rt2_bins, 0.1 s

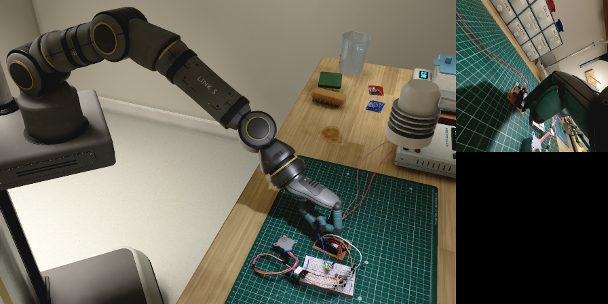R 463 -551 26, 0 -35 -94, 57 -77 29, 0, tips 18 37 68, 14 40 105, 5 37 63. Camera 117 -951 559, 31 76 -58, 93 -38 0

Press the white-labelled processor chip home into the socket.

0 128 128 127 128 128 128 255 128 128 128 128 128 128 128 128 128
